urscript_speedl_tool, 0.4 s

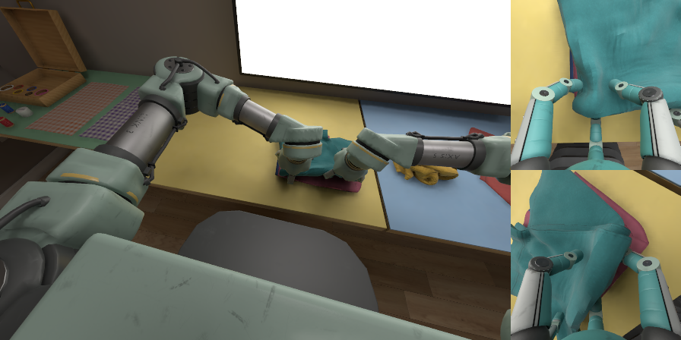R 285 482 341, 18 90 40, -14 43 -89, 45, tips 0 -30 147, 26 15 147, -27 16 147. L 123 480 355, 11 92 39, 93 -23 28, 46, tips 0 31 147, 27 -16 147, -27 -15 147. Base. Camera 542, 0 81 58, 100 0 0

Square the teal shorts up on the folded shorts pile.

speedl(in_tool([-0.001, 0.040, -0.023, 0.00, 0.00, 0.00]), a=5) # right
rq_move(175) # right
set_thumb([0.000, 0.000, 0.000]) # right
set_index([0.000, 0.000, 0.000]) # right
set_middle([0.000, 0.000, 0.000]) # right
speedl(in_tool([-0.030, -0.019, -0.018, 0.00, 0.00, 0.00]), a=5) # left
rq_move(174) # left
set_thumb([0.000, 0.000, 0.000]) # left
set_index([0.000, 0.000, 0.000]) # left
set_middle([0.000, 0.000, 0.000]) # left
set_base([0.000, 0.000, 0.000])
